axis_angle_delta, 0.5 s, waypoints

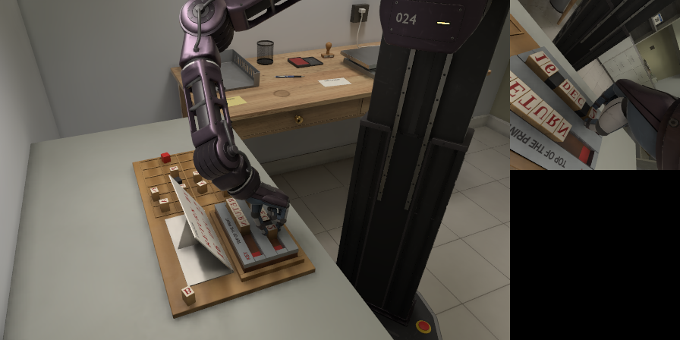R 368 -152 61, 11 17 -98, -82 57 1, 8, tips 13 25 104, 13 52 105, 5 38 52, -8 36 47, -18 35 43. Base. Camera 874 130 591, -70 -44 -56, -54 84 0

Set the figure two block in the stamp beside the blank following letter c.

position: 0.0 0.0 0.4; gripper: 1.4; thumb: 0.0 -0.5 0.0; index: 0.0 0.5 0.0; middle: 0.0 0.0 0.0; ring: 0.0 0.0 0.0; little: 0.0 0.0 0.0
base: 0.0 0.0 0.0
